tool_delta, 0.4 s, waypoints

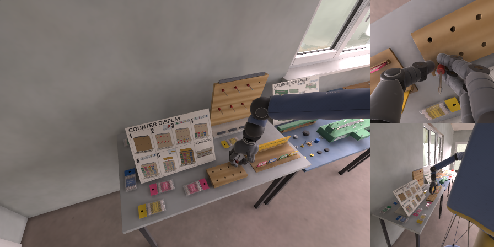R 286 770 481, 0 100 0, -99 -1 17, 1, tips 0 -6 174, 15 18 178, -15 17 179. Base. Camera 1594, 0 70 71, 100 0 0

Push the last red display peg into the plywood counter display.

R500500500500500500501t500500500i500501500m500500500 B500500500
